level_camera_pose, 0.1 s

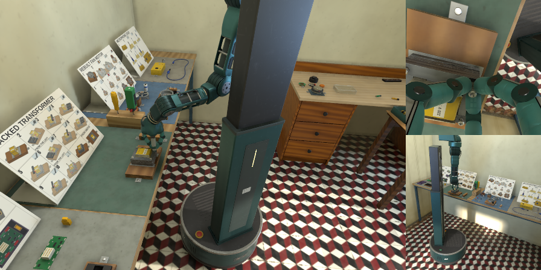R -187 699 804, 0 100 0, 94 0 -34, 4, tips 0 -11 151, 9 5 150, -9 5 150. Base. Camera 1573, 3 61 79, 100 -4 0
R453675451500600500594500466004t500500500i500500500m500500500 B500500500

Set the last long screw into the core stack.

R453675451500600500594500466012t500496501i504503501m496503501
